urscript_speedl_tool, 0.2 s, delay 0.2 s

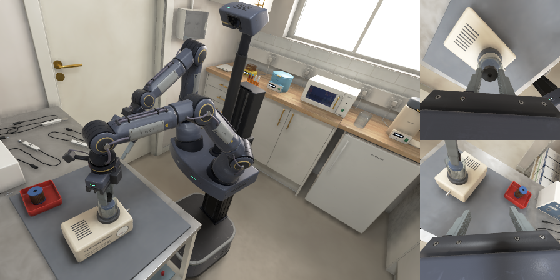R -261 551 654, -34 71 -62, -94 -31 17, 79. L -216 581 471, 0 100 0, 9 0 100, 31. Base. Camera 755, 10 55 83, 98 -18 0

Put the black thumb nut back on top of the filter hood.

speedl(in_tool([0.000, 0.000, 0.000, 0.00, 0.00, 0.00]), a=5) # right
rq_move(73) # right
speedl(in_tool([0.000, -0.005, 0.000, 0.01, 0.00, 1.96]), a=5) # left
rq_move(255) # left
set_base([0.000, 0.000, 0.00])
